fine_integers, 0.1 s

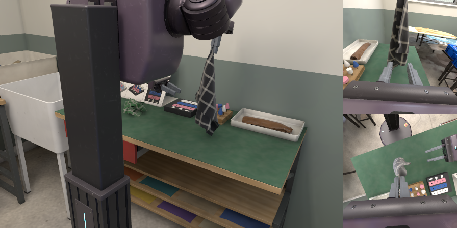R 492 -40 1216, -21 3 -98, 17 98 0, 2. L 455 119 1017, 4 -96 -27, -100 -4 0, 35. Base. Camera -546 -568 1404, 76 53 -38, 58 -81 2
49157,-3975,121629,-2567,-29215,-229,192,45505,11867,101658,14435,-13824,10889,3509,0,0,0

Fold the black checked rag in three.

49415,-3906,121679,-216,-29314,33,0,45377,10651,101763,14159,-13801,10900,3509,5,-11,3
